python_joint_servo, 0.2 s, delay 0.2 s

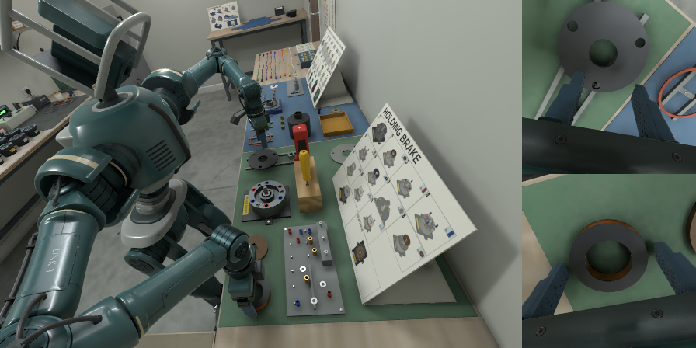R joints 96 65 -121 126 -103 68 -124, 339 -263 24, 0 1 -100, -12 99 1, 96. L joints 97 80 -108 138 -98 81 -95, 296 290 88, 0 0 -100, -44 90 0, 53. Torso joints 419. Base. Camera 526 -527 637, -24 73 -64, 97 14 -20
right.servo_j([1.673, 1.134, -2.104, 2.204, -1.802, 1.188, -2.158])
right.gripper.move(0.096)
left.servo_j([1.685, 1.395, -1.888, 2.402, -1.709, 1.420, -1.666])
left.gripper.move(0.053)
torso.move(0.419)
base.move(0.000, 0.000, 0.000)

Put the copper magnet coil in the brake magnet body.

right.gripper.move(0.057)
